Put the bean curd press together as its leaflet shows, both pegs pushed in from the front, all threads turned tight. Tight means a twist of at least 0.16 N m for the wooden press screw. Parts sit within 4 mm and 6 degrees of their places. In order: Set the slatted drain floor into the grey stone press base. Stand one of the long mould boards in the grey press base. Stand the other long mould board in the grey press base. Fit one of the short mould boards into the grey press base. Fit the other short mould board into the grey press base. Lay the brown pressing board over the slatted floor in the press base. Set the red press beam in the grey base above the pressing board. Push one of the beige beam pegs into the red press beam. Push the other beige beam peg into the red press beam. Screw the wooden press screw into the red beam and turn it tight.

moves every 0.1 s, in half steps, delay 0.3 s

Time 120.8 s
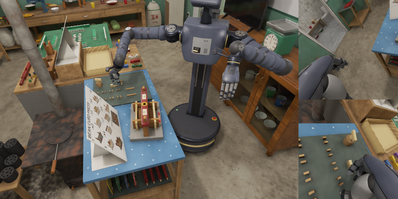C541 R423715546513598487428518567021t515522624i515572625m506544574r490540566l479539560e451649613 L588666449500600500537500593096t515512623i521394624m504394625r487393622l472396602e671650476

R475508529500538500500
R477508528499536498500
R477508528499536498500
R478510530500538500500
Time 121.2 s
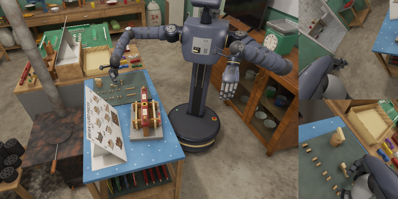C541 R417717553509598483454519587021t515522624i515572625m506544574r490540566l479539560e451649613 L588666449500600500537500593096t515512623i521394624m504394625r487393622l472396602e671650476

R479514528500536500500
R481520524500532500500
R487526518500522500500e497500495
R492528511500512500500e497496495
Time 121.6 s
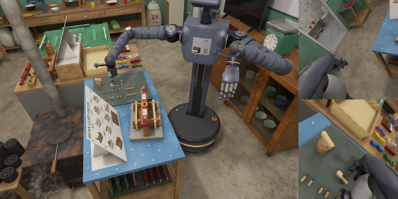C541 R413719559505598480477520595021t515522624i515572625m506544574r490540566l479539560e451649613 L588666449500600500537500593096t515512623i521394624m504394625r487393622l472396602e671650476

R497516504498506501500e500500496
hold
R501500502
hold
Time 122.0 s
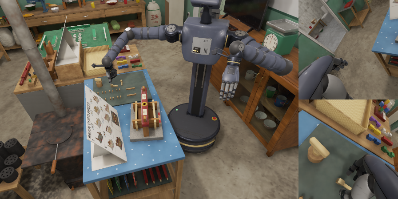C541 R409725563502598480494520598021t515522624i515572625m506544574r490540566l479539560e451649612 L588666449500600500537500593096t515512623i521394624m504394625r487393622l472396602e671650476

R500502500t500505500i500496500
R499510498
R499518498t500505500i500496500
R500524500t500505500i500496500
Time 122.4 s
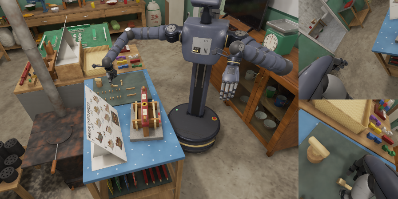C541 R409726563501598479495521598020t515522624i515571625m506544574r490540566l479539560e451650612 L588666449500600500537500593096t515512623i521394624m504394625r487393622l472396602e671650476

R500528500t500504500i500496500
R500526500t500504500i500496500
R500520500t500504500i500495500
Rt500504500i500495500
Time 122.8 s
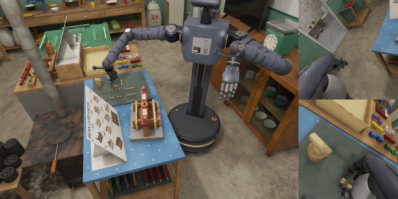C541 R409730563501598479495521598012t515528624i516567625m506543574r490540566l479539560e451651611 L588666449500600500537500593096t515512623i521394624m504394625r487393622l472396602e671650476

Rt500504500i500496500
Rt499504500i500495500
Rt500502499i500498499
Rt501507498i501493498m500500498r500500498l500500498
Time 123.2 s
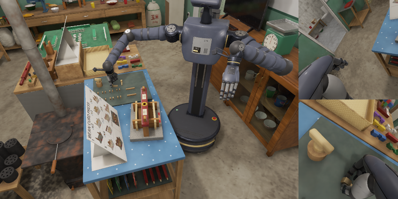C541 R409733563501598479495521598005t515533624i516561625m506543574r490540566l479539560e451652610 L588666449500600500537500593096t515512623i521394624m504394625r487393622l472396602e671650476

R501504497t501513495i502488495m500500497r500500497l501500497
Rt501514495i502487495
Rm500500497r500500497l501501497
R500500500i502487496m500500497r500500497
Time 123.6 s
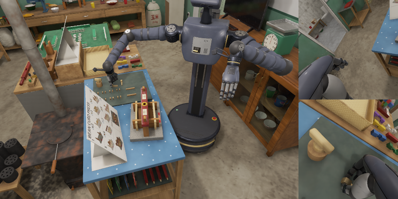C541 R409733563501598479495521598003t515534624i516560625m506544573r490540565l478539559e451652610 L588666449500600500537500593096t515512623i521394624m504394625r487393622l472396602e671650476

R500496500t502513496m500500497l501500498
R500482500m500500497r500500497l500500498
R501464497500498500500
R508448489500490500500m500500497r500501497l500500498
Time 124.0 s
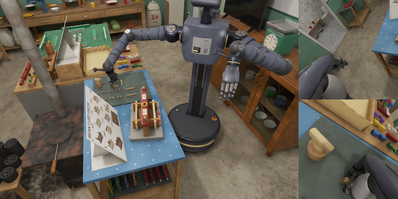C541 R409733563501598479495521598001t515535624i516559625m506544570r490540561l479540556e451652610 L588666449500600500537500593096t515512623i521394624m504394625r487393622l472396602e671650476

R516444475500480500500
R525456462500472500500m500500497r500501498l500501498
R530472454500466500500
R531482449500462500500m500501497r499501498
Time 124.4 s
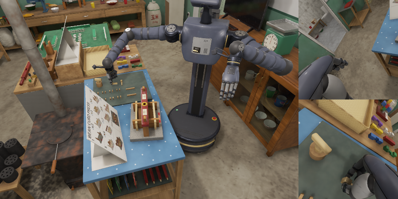C541 R411723560503598479487521597001t515535624i516559625m507544566r490541558l479540553e451649612 L588666449500600500537500593096t515512623i521394624m504394625r487393622l472396602e671650476

R531484452502462499500
R532486451500464500500r500501499l500501499
R531486449500464500500
R532484451500462500500
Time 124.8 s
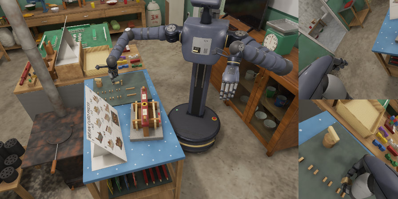C541 R418718550508598481461520590002t515535624i516559625m507545563r490542556l478541552e451650609 L588666449500600500537500593096t515512623i521394624m504394625r487393622l472396602e671650476

R534484450500462500500
R536482449500462500500
R538480448499462498500e497500477
R539480447499464498500e496496472
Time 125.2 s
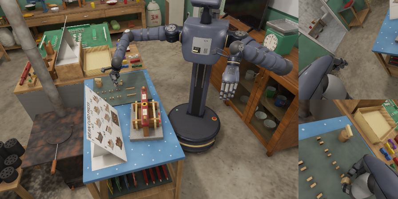C541 R424715540513598484440520577002t515535624i516559625m507545563r490542556l478542551e450651606 L588666449500600500537500593096t515512623i521394624m504394625r487393622l472396602e671650476

R543480445500464500500
R546478446500462500500
R547478445500462500500
R551476443498462501500
